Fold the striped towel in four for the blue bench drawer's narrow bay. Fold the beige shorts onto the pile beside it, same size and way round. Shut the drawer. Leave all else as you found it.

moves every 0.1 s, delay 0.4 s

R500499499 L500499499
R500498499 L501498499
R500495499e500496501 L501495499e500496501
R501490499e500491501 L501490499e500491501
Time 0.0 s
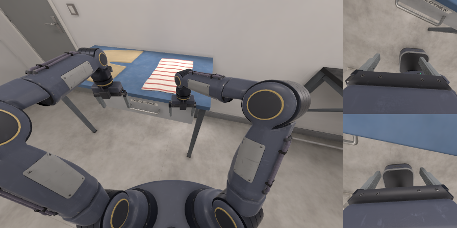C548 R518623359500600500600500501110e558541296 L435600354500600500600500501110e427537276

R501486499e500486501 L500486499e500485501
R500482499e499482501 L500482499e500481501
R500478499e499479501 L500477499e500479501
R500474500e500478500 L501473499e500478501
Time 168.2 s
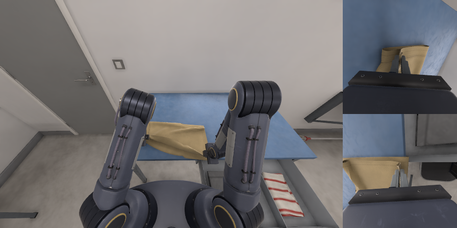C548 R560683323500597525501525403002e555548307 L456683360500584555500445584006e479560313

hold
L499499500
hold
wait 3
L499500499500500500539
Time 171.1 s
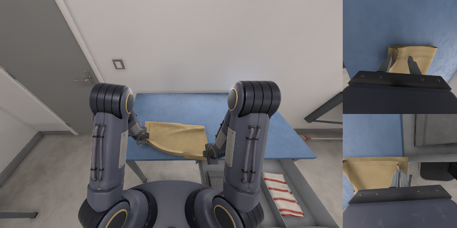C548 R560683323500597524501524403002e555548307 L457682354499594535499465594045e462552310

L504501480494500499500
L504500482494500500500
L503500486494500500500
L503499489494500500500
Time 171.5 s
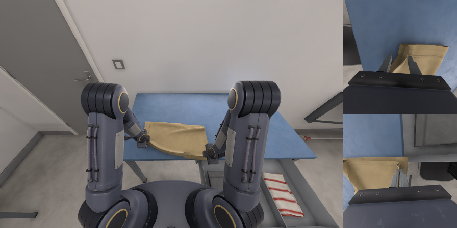C548 R560683323500597524501524403002e555548307 L459683346500596527499473596045e459551309

L502496492495500500500e483498498
L502491493496500500500
L501486494497500500500
L502482495497500500500
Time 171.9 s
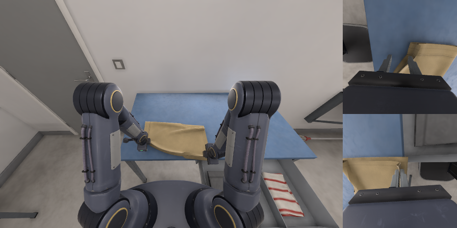C548 R560683323500597524501524403002e555548307 L461683340500598518499482598045e456550308

L503481496497500500500
L502484498
L501491499499500500500
L500498499
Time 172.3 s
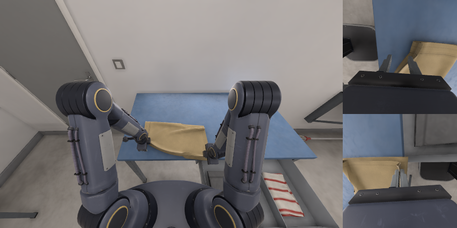C548 R560683323500597524501524403002e555548307 L461678338500599513499487599045e449547304

hold
hold
hold
R500499499500500500538
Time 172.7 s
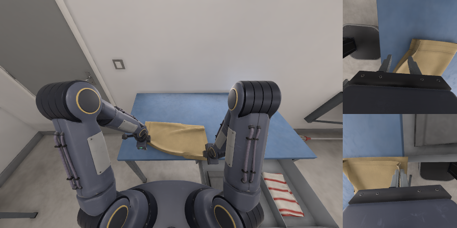C548 R560683323500597524501524403002e555548307 L462674338500599511499489599045e446545301

hold
hold
hold
L500499499
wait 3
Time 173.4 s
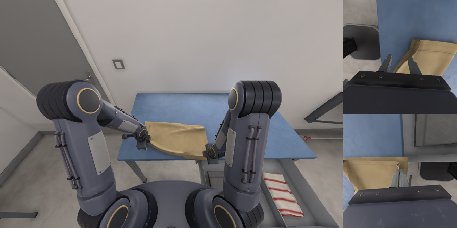C548 R560683323500597524501524403006e555548307 L462674338500599511499489599045e446545301

hold
R500500499498500500500
R500500498496500500500
R500499498495500500500
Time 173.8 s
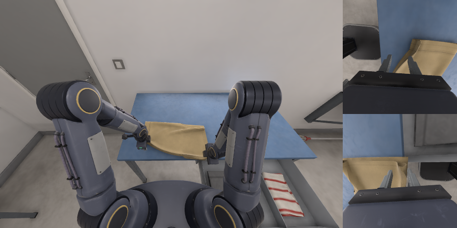C548 R560683323500597524501524403040e555548307 L462674338500599511499489599045e446545301

R500499498495500500500
R500499496495500500500
R500499494495500500500
R500499491494500500500
R500499488494500500500
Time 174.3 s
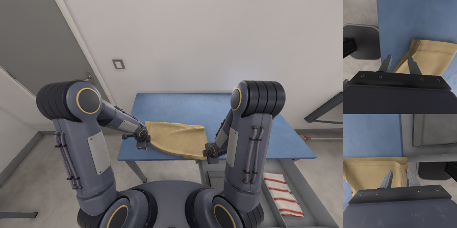C548 R560683323500598519501519402040e558547306 L462674338500599511499489599045e446545301

R500499487494500500500
R500498487494500500500
R500497489494500500500
R500497492495500500500
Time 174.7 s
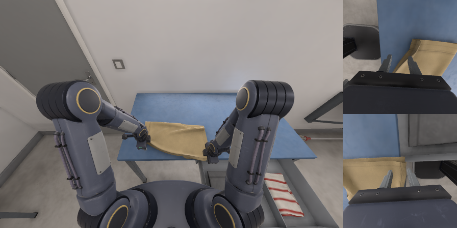C548 R560683320500599511501511401040e561547304 L462674338500599511499489599045e446545301

R500494496496500500500
R499489499
R499483502500500500500
R499479502
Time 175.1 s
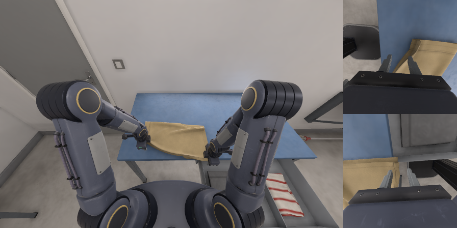C548 R560682315500600502501502400040e563546303 L462674338500599511499489599045e446545301

R499480503
R498483504e508492482
R498487506
R499490509
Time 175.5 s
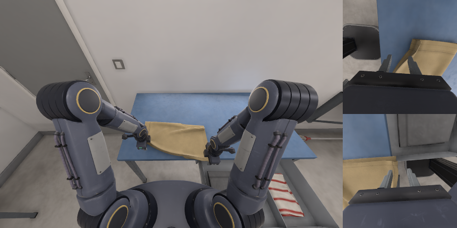C548 R560677316500600500501500400040e566541295 L462674338500599511499489599045e446545301

R499492514
R498493517
R498493522
R498493525
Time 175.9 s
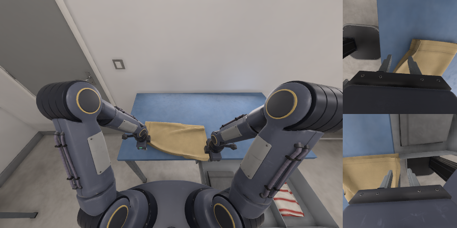C548 R559670318500600500501500400040e568539290 L462674338500599511499489599045e446545301

R497494529
R497494533
R497496536
R498496539
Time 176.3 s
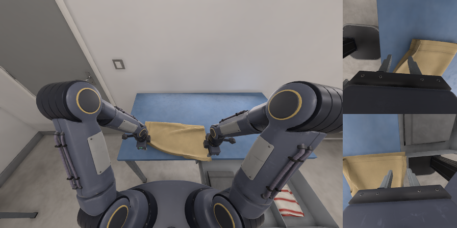C548 R559667326500600500501500400040e568540291 L462674338500599511499489599045e446545301

R497497541
R497498540
R498499527
hold
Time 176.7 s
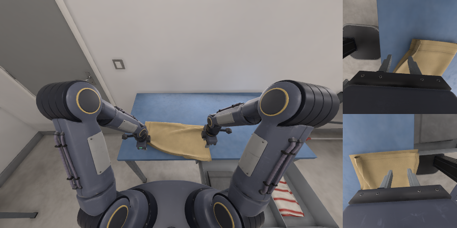C548 R558666341500600500501500400040e567543298 L462674338500599511499489599045e446545301

hold
hold
hold
hold
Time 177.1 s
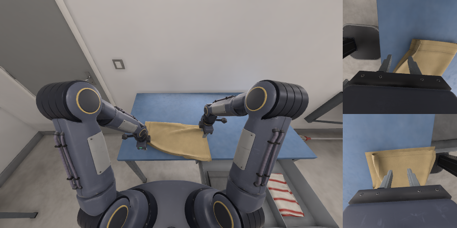C548 R557665354500600500501500400040e565547304 L462674337500599511499489599045e446545301

R499507502500500500491 L496500515498500500492
R499515504500500500482 L493500531497500500484
R498519506 L491501538497500500500
R498517505500500500474 L492501535498500500477
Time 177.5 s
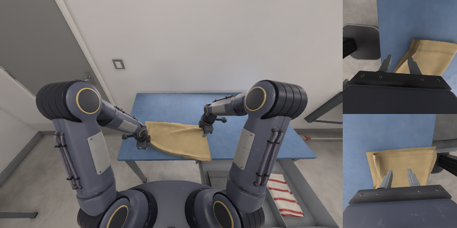C548 R557665354500600500501500400040e565547304 L462674338500599511499489599045e446545301

R498515504 L492501532498500500500
R499515505501500500479 L493501529497500499469
R499514505e501512512 L494502524e491516514
R498513505 L495503520498500500466e493515513
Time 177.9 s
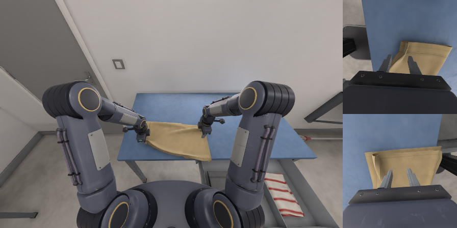C548 R556672356500600500501500400029e564551309 L459674351500600507499493600045e441550307

R498512504500500500500 L497503514497500500500
R499512504 L498503509497500500500
R500511504 L499505504
R500511504 L499508501
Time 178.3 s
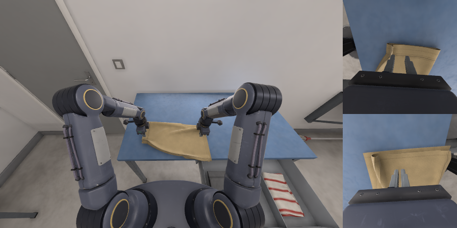C548 R556679359500600500501500400006e564555314 L456676363500600502499498600007e438557313

R500510505 L499512500
R500509505 L499514500
R501506506 L500515501
R501504507 L500514500
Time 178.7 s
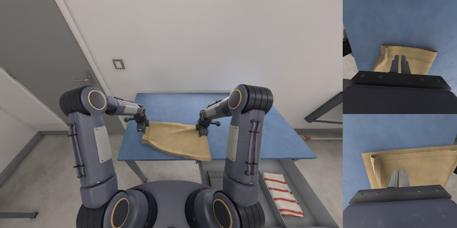C548 R556683361500600500501500400006e563559318 L455678365500600500499500600007e437560316

R500502508 L500512500
R500501510 L500509499
R500500512 L500505497
R500500513 L500502493
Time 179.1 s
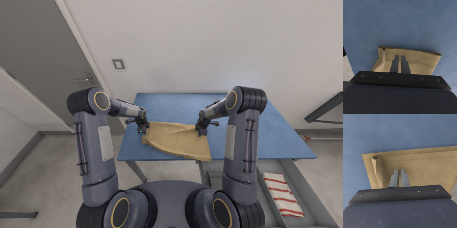C548 R556686364500600500501500400006e563563320 L455684365500600500499500600007e438564320

R499500514 L500500489500500500497
R499500513 L500500487
R500500513 L500500486
R500500513 L500500486
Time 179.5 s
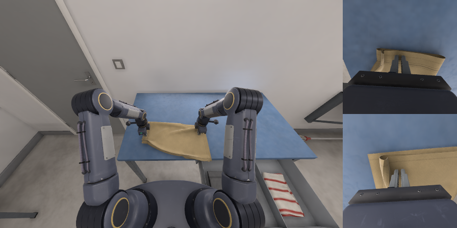C548 R556687369500600500501500400006e563565322 L455687364500600500499500600007e439565321

R500500513 L500500486500500500508
R500500512 L500501487
R500500512 L500500487
R500500512 L500500487
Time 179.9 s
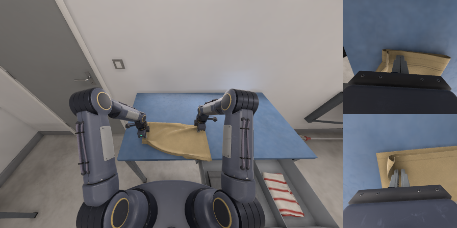C548 R556687375500600500501500400006e562569325 L455687359500600500499500600000e439563319

R500500512 L500500486
R500499512 L500500486
R500500511 L500500487
R500500511 L500500488
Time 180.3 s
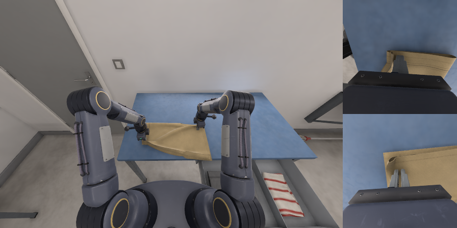C548 R555688380500600500501500400006e562572327 L455688354500600500499500600006e440561318

R500500510 L500500489
R500500509 L500500489
R500500508 L500500491
R500499507 L500500493
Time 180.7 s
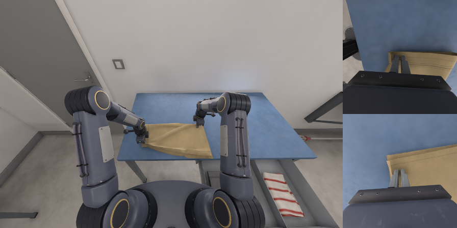C548 R556688386500600500501500400006e561575328 L455688349500600500499500600006e440559316

R500497505 L500498493
R500494504 L500495493
R500490504 L500490494
R500486504 L500486496
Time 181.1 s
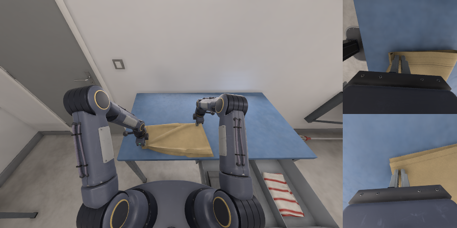C548 R555688389500600500501500400006e561578330 L455688346500600500499500600006e441558315

R500482503 L500483496e493490489
R500480502 L500481496e493490488
R500478502 L500479497e494489486
R500479502 L501479498e495489486
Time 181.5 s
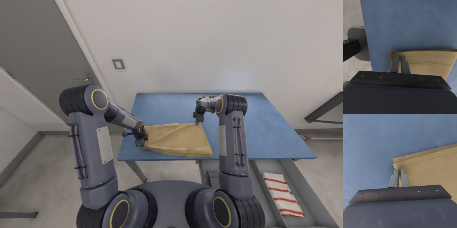C548 R556684391500600500501500400006e561577329 L455684344500600500499500600006e441555312

R500487500 L500487499
L500495499
R500499499
hold
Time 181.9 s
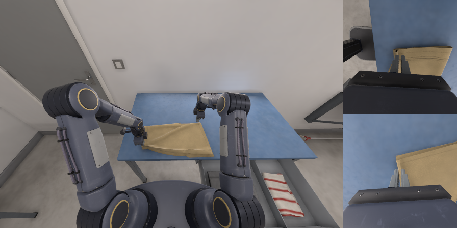C548 R556676393500600500501500400006e561573328 L455676343500600500499500600006e438550306

R498499497500499499507 L499499501500502500510
R489497485501493497500 L498497512501508500500
R480494473503486495515 L497495524501515500520
R475492467503482494500e487472482 L497494529501519500500
